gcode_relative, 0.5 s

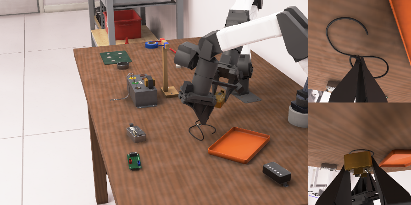R 219 -153 65, 53 37 -76, -69 71 -13, 38. L 328 -48 46, 26 -8 -96, 14 99 -5, 2. Camera 955 1204 706, -32 -86 -39, -93 36 -3

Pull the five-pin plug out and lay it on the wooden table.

T1 G91 G1 X-0.4 Y-1.1 Z0.9 A0.5 B0.3 C-0.6 S27.6
T2 G91 G1 X0.5 Y-2.6 Z-22.2 A2.0 B0.4 C-1.1 S0.0
